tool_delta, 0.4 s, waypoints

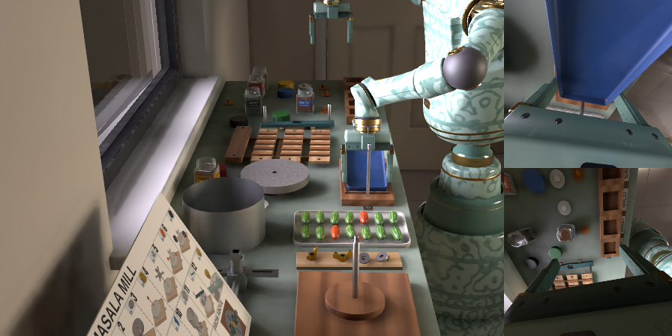R 241 524 2242, 0 100 -1, 100 0 3, 110. L 265 730 1592, -2 97 -23, 100 0 -10, 100. Base. Camera 774, -2 40 92, 100 4 0

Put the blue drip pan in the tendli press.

R500500500 L502500502500505500495
